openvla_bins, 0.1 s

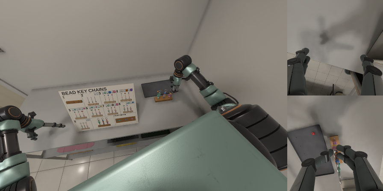R 217 -44 722, 0 58 81, 3 81 -58, 6, tips 0 -12 145, 12 11 147, -12 11 147. L -584 222 591, 0 58 81, 90 -36 26, 126, tips 0 75 145, 12 -74 147, -12 -74 147. Base. Camera 1486, 0 -58 -81

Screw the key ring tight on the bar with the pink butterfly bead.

128 128 128 128 128 128 0 128 131 128 128 126 128 128 126 128 128 128 128 128 128 128 255 128 128 128 128 128 128 128 128 128 128 128 128
